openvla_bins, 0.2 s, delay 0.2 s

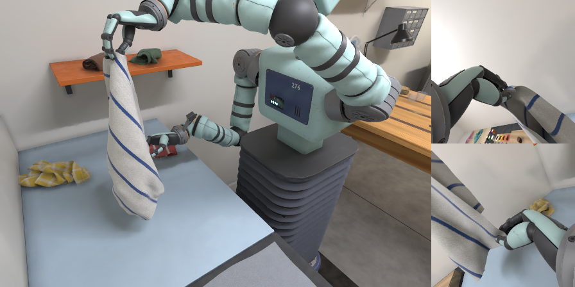R -191 34 746, -19 66 -73, -98 -12 14, 0, tips 13 35 102, 18 47 104, 4 47 104. L -207 -178 522, -32 95 2, 39 11 91, 0, tips 13 -35 103, 18 -47 105, 4 -47 104. Base. Camera 1414, 3 -84 -53

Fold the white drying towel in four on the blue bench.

128 128 128 128 128 128 0 128 129 128 128 127 128 128 128 128 128 128 128 128 128 128 0 128 128 128 128 128 128 128 128 128 128 128 128
